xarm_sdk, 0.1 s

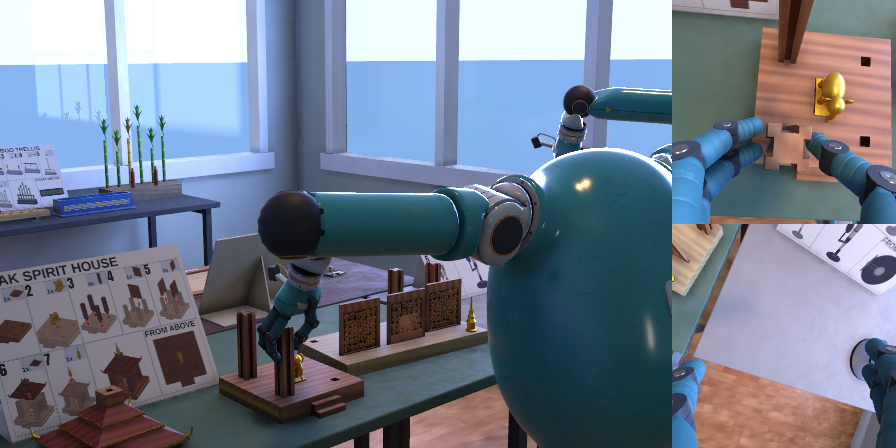R 391 -412 327, 35 -16 -92, 45 -84 31, 126, tips 0 -75 146, 12 74 147, -12 74 147. L 386 363 128, 41 0 -91, 6 -100 2, 35, tips 0 27 146, 12 -25 146, -12 -25 147. Camera -867 1232 638, 77 -61 -18, -62 -78 -1
right.set_servo_cartesian([391.4, -412.4, 326.7, 161.4, -12.7, 32.5])
right.set_gripper_position(850)
right.move_thumb(0.0, -74.9, 145.6)
right.move_index(11.5, 73.7, 146.7)
right.move_middle(-11.5, 73.7, 146.7)
left.set_servo_cartesian([385.9, 362.9, 128.1, 178.4, -24.4, 3.9])
left.set_gripper_position(235)
left.move_thumb(0.0, 26.7, 145.7)
left.move_index(11.5, -25.0, 146.1)
left.move_middle(-11.5, -25.5, 146.8)

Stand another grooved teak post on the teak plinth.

right.set_servo_cartesian([391.5, -412.4, 326.4, 161.4, -12.7, 32.5])
right.move_index(11.5, 73.6, 146.8)
right.move_middle(-11.5, 73.6, 146.8)
left.set_servo_cartesian([385.9, 362.9, 148.1, 178.4, -24.4, 3.9])
left.set_gripper_position(246)
left.move_thumb(0.0, 27.1, 145.6)
left.move_index(11.5, -27.0, 147.1)
left.move_middle(-11.5, -26.5, 146.8)
